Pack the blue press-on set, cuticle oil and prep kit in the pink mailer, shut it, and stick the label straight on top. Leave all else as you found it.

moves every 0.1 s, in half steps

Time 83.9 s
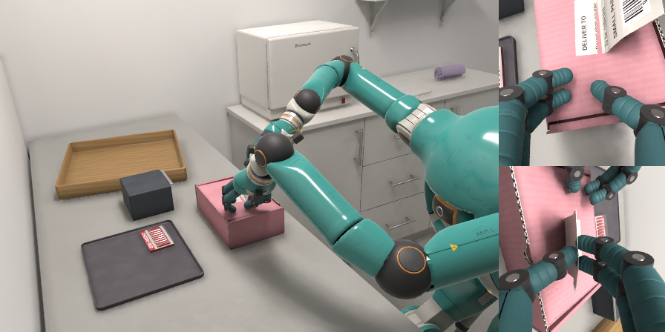C524 R497618500438554444445418482000t500488645i512502646m488501646e569583599 L489627474467576556594523524018t500517645i512483647m488482647e556616396

hold
hold
Rt500512494i500490495m500491495 L496520499t500502502
Rt500517492i500486493m500487494 L496526499m500502500
R500498500t500518491 L495530497t500503502
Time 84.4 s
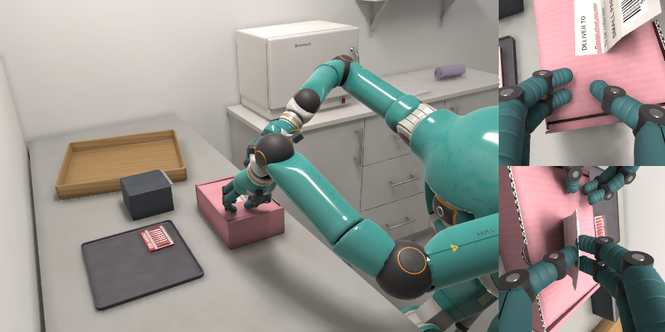C524 R497618500438554444445418482000t500488645i512502646m488500646e569583599 L489627474467576556594523524017t500517645i512483647m488482646e556616396

R500496500m500488494 L495534497
R500494500 Lt500504502
R498494501m500488493 Lt500505502m500503500
R496496501t500512495i500490495m500491495 L493534498
R496496499i500491495 Lt500506502
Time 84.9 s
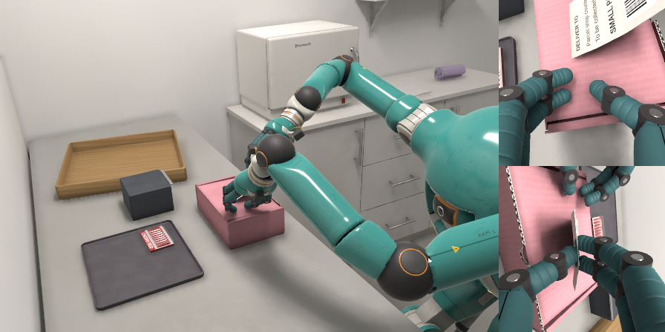C524 R498616500438554443446418482000t500489645i512501646m488500646e569583599 L489627474467575557594524524017t500516645i512483647m488482647e556617396

hold
Lt500506502m500504500
Lt500506502
hold
R496500501t500511495i500492496m500492496 Lt500507503
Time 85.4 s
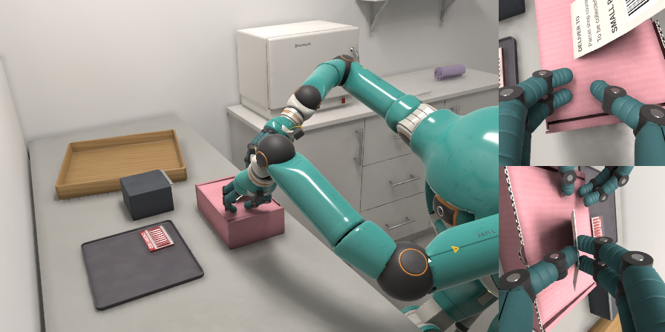C524 R498616500438554443445418482000t500489645i512502646m488501646e569583599 L489627474466575557594524524017t500517645i512483647m488483647e556617396

R494484500t500509496i500493497m500493496
R489470497500498500500t500508497i500494497m500494497 L496532499
R477472492500492500500t500507497 L496520499
R465482487500486500500t500506498i500495498m500495498 L496502499
R460490485500484500500 L496480495
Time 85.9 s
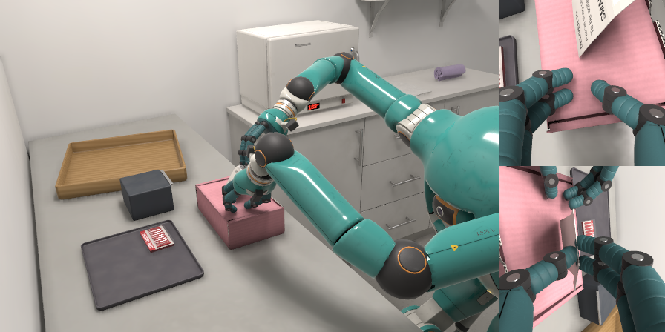C524 R493610498441554440447418479000t500488645i512502646m488501646e567580597 L489626474467576556594523524017t500518646i512483647m488485647e556616396

R467494487500488500500t500506498 L498456494t500506502m500500499
R483496492500492500500t500505498i500496498 L500440494t500499499m500498500
L501446496t500496498e495470512
R498500501 L499470496t500495498
L500492500m500499500
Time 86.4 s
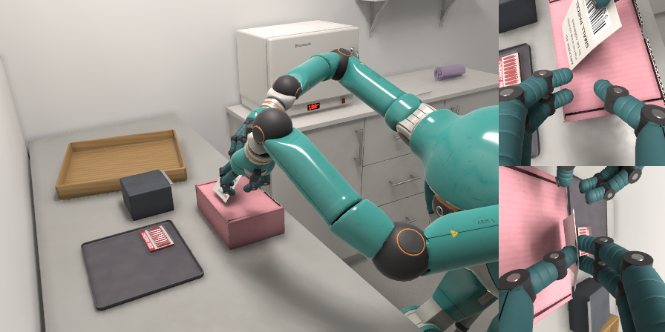C524 R489609496445554436448418476000t500488645i512502646m488501647e565577594 L488615473467577555594523524019t500520646i512483647m488484647e555608398

Rm500495498
hold
hold
hold
R502500499
R504498501
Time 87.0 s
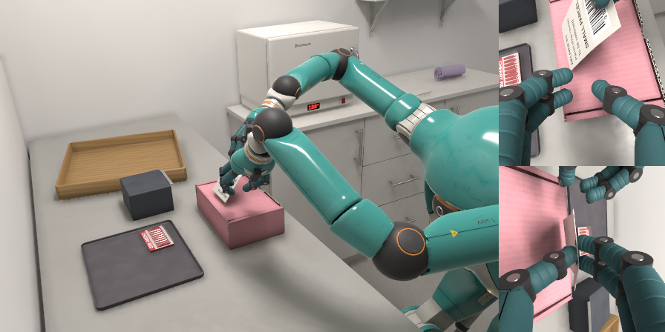C524 R489609496445554436448418476000t500488645i512502646m488501647e565577594 L488614473467577555594523524018t500518646i512483647m488483646e555608398

hold
hold
hold
R495518497500502500500
R493536496500504500500
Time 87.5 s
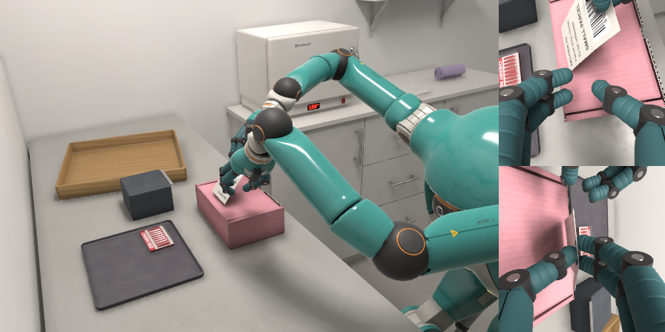C524 R489611496444554437448418476000t500488645i512502646m488501647e565577594 L488614473467577555594523524018t500518646i512483647m488483646e555608398

R500540500
R512538505501500498500
R517536509502500493500
R519532507504500493500
R514526506504500493500
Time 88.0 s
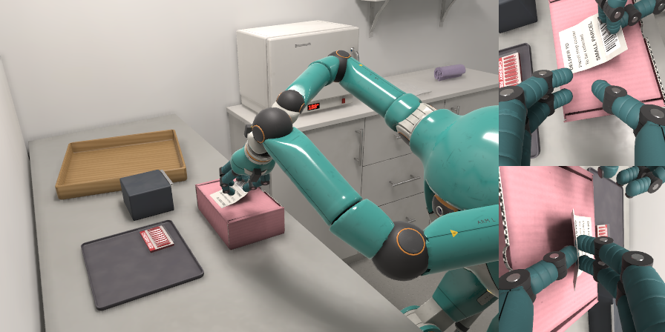C524 R492621497446558438444421475000t500488645i512502646m488501647e566578595 L488615473467577555594523524018t500518646i512483647m488483646e555608398

R509520503503500491500
R505512503
hold
hold
R500500500
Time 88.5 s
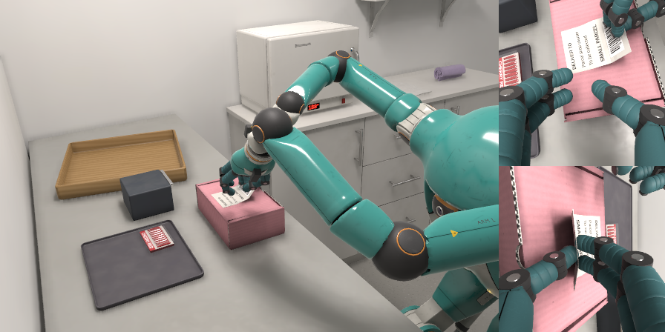C524 R493623498448560439442423474000t500488645i512502646m488501647e565579595 L488615473467577555594523524018t500518646i512483647m488483646e555608398

L497502503
L485510519500504500500
L473522537500506500500
L470532553
L473536556
